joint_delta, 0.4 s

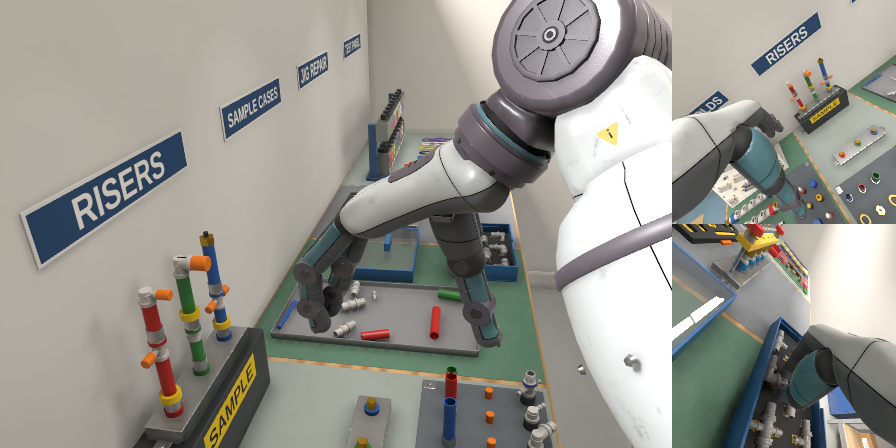R joints 124 65 -119 104 67 -103 126, 608 -527 39, -25 -2 -97, -2 -100 2, 3, tips 21 42 153, 24 75 155, 9 54 84. L joints 89 70 -20 119 78 -106 35, 584 418 445, 0 0 -100, -100 0 0, 119, tips 22 14 152, 30 -130 154, 6 -130 154. Torso joints 458. Base. Camera 494 798 714, 33 -85 -41, -94 -33 -6

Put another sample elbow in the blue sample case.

R500499500499500500500501t500499500i500500499m500500499 B500500500
